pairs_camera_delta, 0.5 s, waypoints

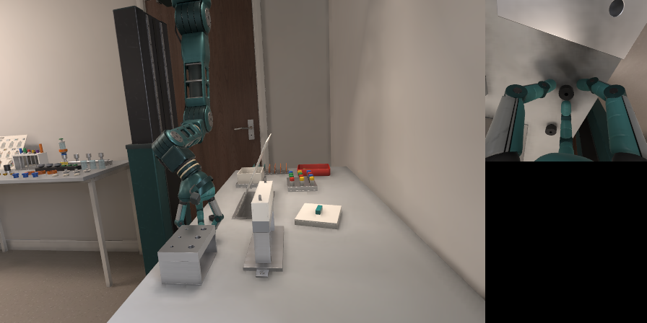R -109 185 714, 7 98 18, -92 0 38, 40, tips 0 -28 152, 25 14 152, -24 14 152. Base. Camera 317, -7 -98 -18

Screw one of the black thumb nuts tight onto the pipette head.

position x=+0 y=+0 z=+0 rotation rx=-0.2 ry=-0.8 rz=+0.0 grip=-21 thumb thumb_x=+0 thumb_y=+11 thumb_z=-3 index index_x=-12 index_y=-7 index_z=-4 middle middle_x=+12 middle_y=-7 middle_z=-4 | base forward=+0 left=+0 turn_left=+0.0
